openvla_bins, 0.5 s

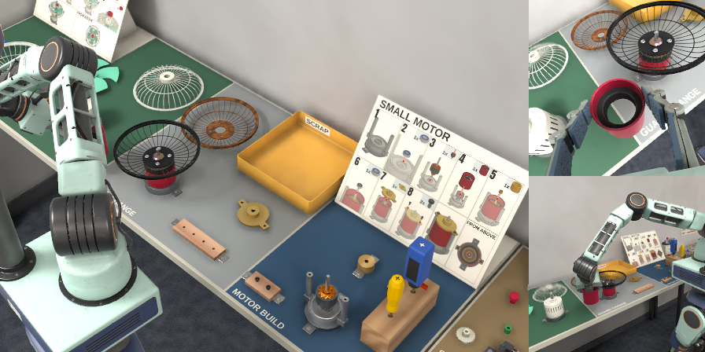R -457 -113 1948, 69 27 67, 40 63 -67, 79. Base. Camera 1418, -1 -72 -70

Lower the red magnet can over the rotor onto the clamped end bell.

168 111 39 127 144 143 128 128 128 128
